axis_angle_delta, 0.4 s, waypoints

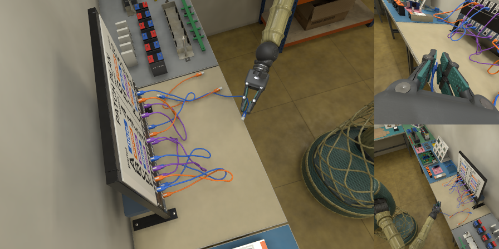R 644 -352 913, 72 58 -38, 62 -78 0, 12. Base. Camera 981 39 1757, -11 -46 -88, -89 43 -12

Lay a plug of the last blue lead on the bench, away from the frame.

position: 0.4 0.6 0.3; rotation: -0.59 0.80 -0.13 6.3; gripper: 0.0
base: 0.0 0.0 0.0
